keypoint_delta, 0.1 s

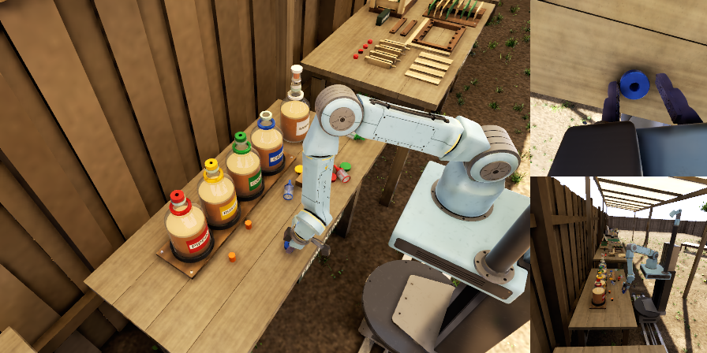R 51 1014 610, -34 94 5, 15 0 99, 47. Base. Camera 1050, -2 74 67, 100 3 0

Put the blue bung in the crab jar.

R501501500503500525495500477 B500500500
